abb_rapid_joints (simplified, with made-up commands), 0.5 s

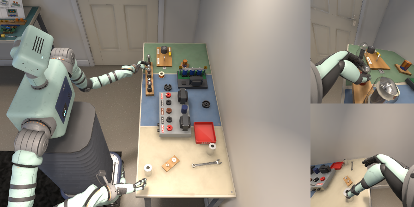R joints -12 61 12 127 83 -47 74, 409 -309 268, 28 77 -57, 94 -34 0, 81, tips 13 -10 103, 18 89 104, 3 90 105. L joints 4 12 28 87 -19 -40 125, 449 575 64, 85 15 -50, 17 -99 0, 22, tips 13 -21 104, 18 -55 105, 3 -55 105. Torso joints 327. Base. Camera 498 -658 1262, 0 60 -80, 100 0 0
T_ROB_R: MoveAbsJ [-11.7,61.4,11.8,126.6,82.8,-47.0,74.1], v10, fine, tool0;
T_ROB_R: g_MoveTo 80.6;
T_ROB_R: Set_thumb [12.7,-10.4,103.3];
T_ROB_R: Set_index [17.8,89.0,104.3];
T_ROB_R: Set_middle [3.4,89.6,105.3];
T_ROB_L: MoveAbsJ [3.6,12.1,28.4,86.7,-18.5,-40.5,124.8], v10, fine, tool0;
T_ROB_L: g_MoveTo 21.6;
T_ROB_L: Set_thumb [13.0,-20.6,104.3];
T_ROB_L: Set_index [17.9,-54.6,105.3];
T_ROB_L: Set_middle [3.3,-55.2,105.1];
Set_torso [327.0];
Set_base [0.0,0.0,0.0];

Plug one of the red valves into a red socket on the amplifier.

T_ROB_R: MoveAbsJ [-11.7,61.3,11.7,126.6,82.8,-47.0,74.0], v10, fine, tool0;
T_ROB_R: Set_thumb [12.6,-10.3,103.3];
T_ROB_L: MoveAbsJ [3.0,14.1,28.0,95.9,-8.9,-50.9,121.7], v100, fine, tool0;
T_ROB_L: g_MoveTo 5.9;
T_ROB_L: Set_thumb [14.0,-35.6,100.6];
T_ROB_L: Set_index [17.2,-43.3,102.5];
T_ROB_L: Set_middle [3.4,-49.0,103.2];
Set_base [0.0,0.1,0.0];
